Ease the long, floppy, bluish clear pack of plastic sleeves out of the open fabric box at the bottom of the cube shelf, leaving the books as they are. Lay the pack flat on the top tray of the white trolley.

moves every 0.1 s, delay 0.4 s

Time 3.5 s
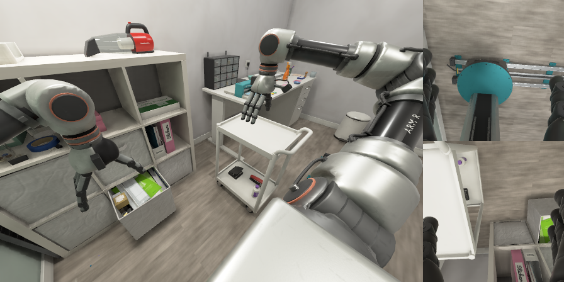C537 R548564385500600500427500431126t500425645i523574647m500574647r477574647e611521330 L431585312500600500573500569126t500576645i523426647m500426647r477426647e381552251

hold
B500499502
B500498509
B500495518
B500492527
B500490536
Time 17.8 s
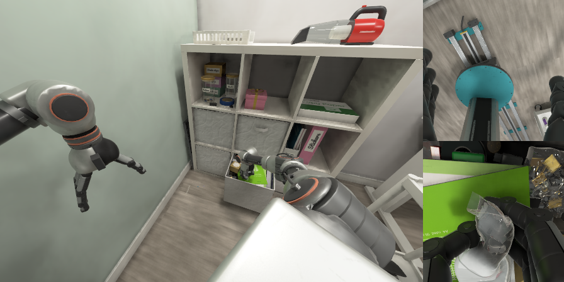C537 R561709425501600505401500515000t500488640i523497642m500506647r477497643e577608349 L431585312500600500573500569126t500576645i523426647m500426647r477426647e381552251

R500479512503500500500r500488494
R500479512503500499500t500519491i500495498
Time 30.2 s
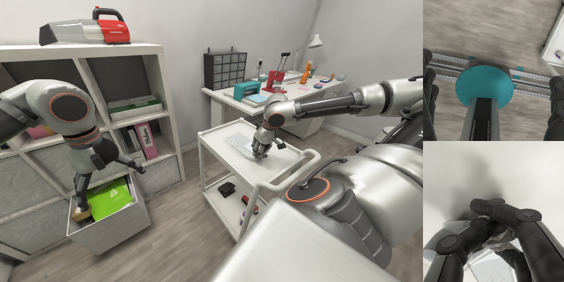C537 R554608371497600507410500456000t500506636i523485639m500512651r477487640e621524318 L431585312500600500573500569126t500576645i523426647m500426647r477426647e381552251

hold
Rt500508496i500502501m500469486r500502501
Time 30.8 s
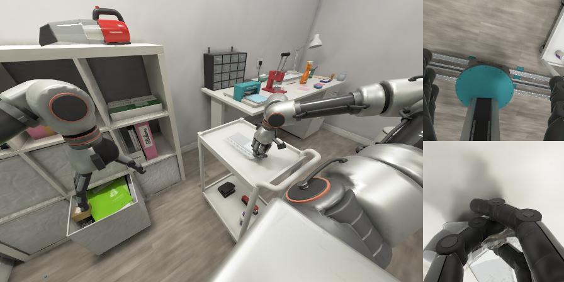C537 R554608371497600507410500456000t500504637i523485639m500517653r477486639e621524318 L431585312500600500573500569126t500576645i523426647m500426647r477426647e381552251

Rt500442492m500533494r500537495
Rt500456486i500515496r500515496
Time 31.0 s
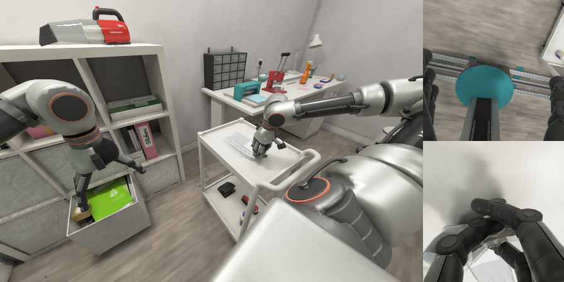C537 R554608371497600507410500456000t500502639i523490641m500516652r477489641e621524318 L431585312500600500573500569126t500576645i523426647m500426647r477426647e381552251

Rt500469486
R501498499i500503499m500501500
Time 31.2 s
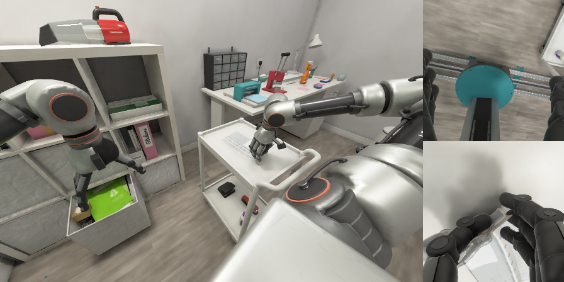C537 R554608371497600507410500456034t500479647i523527652m500531652r477527651e621524318 L431585312500600500573500569126t500576645i523426647m500426647r477426647e381552251

R504491498t500493496
R507484497t500501500
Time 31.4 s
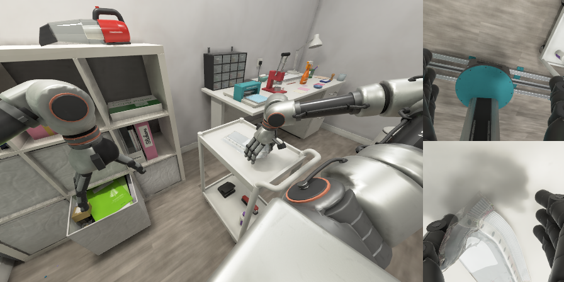C537 R554608371497600506410500456102t500441647i523558648m500561648r477560648e621524318 L431585312500600500573500569126t500576645i523426647m500426647r477426647e381552251

R507478496t500507504
R505472497501500501500t500511505
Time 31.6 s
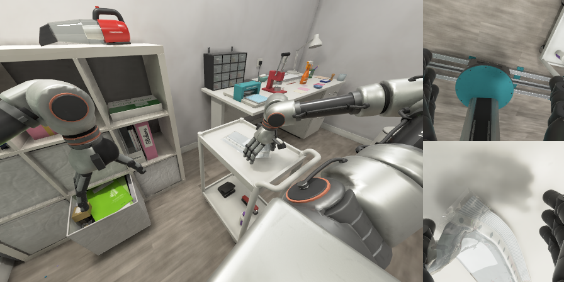C537 R554608371497600506410500456126t500419639i523562647m500563646r477564647e621524318 L431585312500600500573500569126t500576645i523426647m500426647r477426647e381552251

R502464499t500513506
R501458500501500501500t500514506
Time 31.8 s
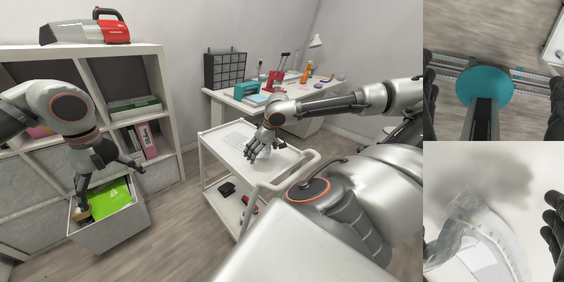C537 R555607371497600507410500456126t500413635i523563647m500564646r477564646e621523316 L431585312500600500573500569126t500576645i523426647m500426647r477426647e381552251

R500459500502500501500t500512505
R500465500
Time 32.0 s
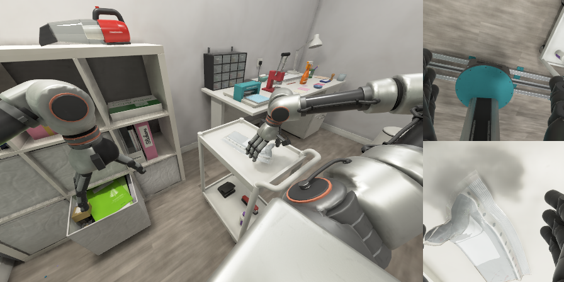C537 R557602370497600507410500456126t500415636i523563647m500564647r477564646e622521313 L431585312500600500573500569126t500576645i523426647m500426647r477426647e381552251

R500475500501500501500t500505502
R500485500
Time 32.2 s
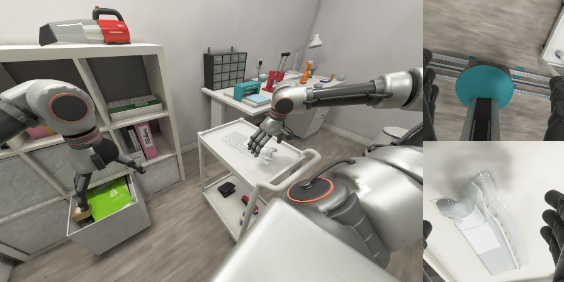C537 R557594370496600508410500456124t500422639i523564647m500564647r477564646e622519309 L431585312500600500573500569126t500576645i523426647m500426647r477426647e381552251

R500493500
hold
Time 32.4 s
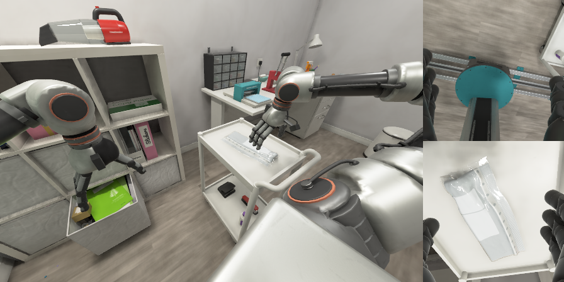C537 R557585370495599510410500457117t500429643i523564647m500564647r477564646e623518306 L431585312500600500573500569126t500576645i523426647m500426647r477426647e381552251

hold
hold
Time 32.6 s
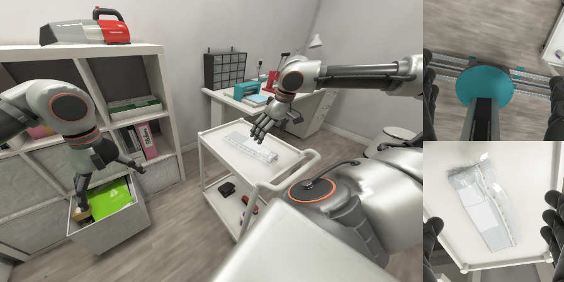C537 R557579370494599511410500456114t500433644i523564647m500564647r477564646e623518305 L431585312500600500573500569126t500576645i523426647m500426647r477426647e381552251

hold
hold
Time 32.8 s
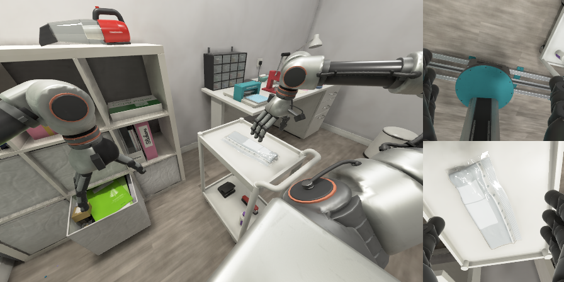C537 R557577370494599511410500456113t500433644i523564647m500564647r477564646e623517305 L431585312500600500573500569126t500576645i523426647m500426647r477426647e381552251

hold
hold
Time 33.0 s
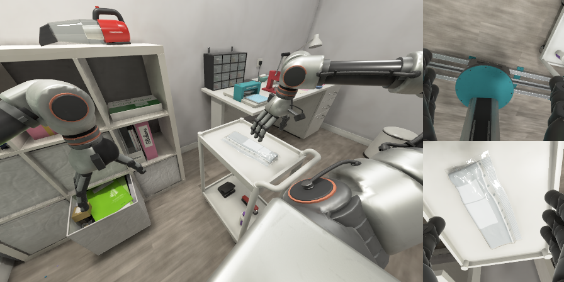C537 R557577370494599511410499456113t500434644i523564647m500564647r477564646e623517305 L431585312500600500573500569126t500576645i523426647m500426647r477426647e381552251

hold
hold
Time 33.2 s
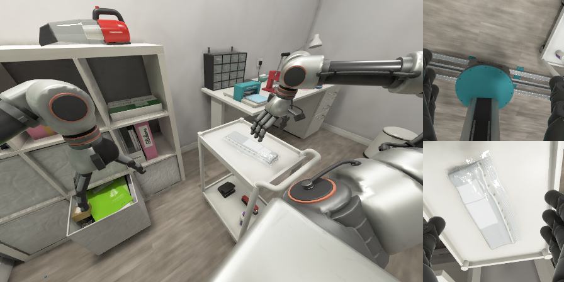C537 R557577370494599511410499456112t500434644i523564647m500564647r477564646e623517305 L431585312500600500573500569126t500576645i523426647m500426647r477426647e381552251

hold
hold
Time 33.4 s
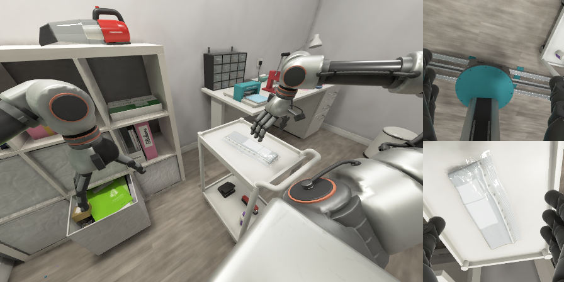C537 R557577370494599511410499456112t500434644i523564647m500564647r477564646e623517305 L431585312500600500573500569126t500576645i523426647m500426647r477426647e381552251

hold
hold
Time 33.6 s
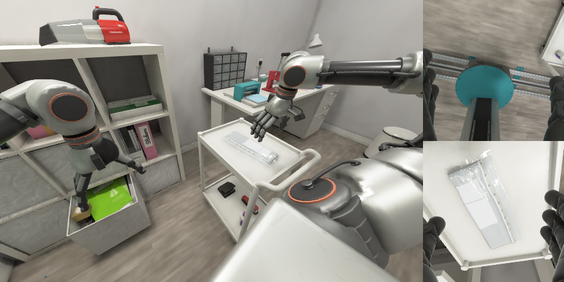C537 R557577370494599511410499456112t500434644i523564647m500564647r477564646e623517305 L431585312500600500573500569126t500576645i523426647m500426647r477426647e381552251

done
